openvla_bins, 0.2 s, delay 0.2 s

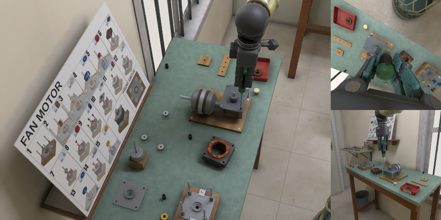R 235 -100 1328, 5 58 81, -15 81 -57, 31. Camera 1278, -9 -59 -80

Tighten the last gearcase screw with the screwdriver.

128 129 128 134 173 190 46
